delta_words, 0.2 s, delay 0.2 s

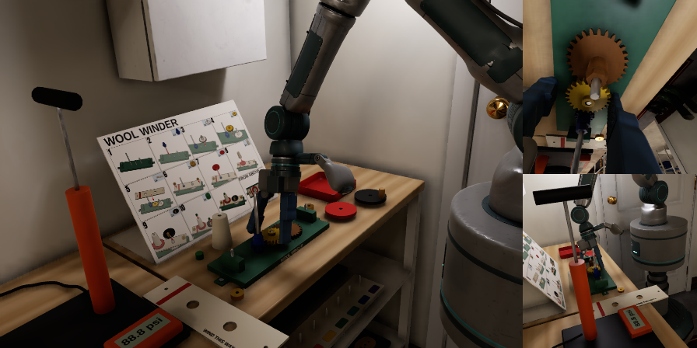R 21 481 826, -8 93 -35, 78 -16 -61, 76. Base. Camera 517, -2 37 93, 100 6 0

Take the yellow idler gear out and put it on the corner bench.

R right 0 tipaway 0 close 25 B500500500
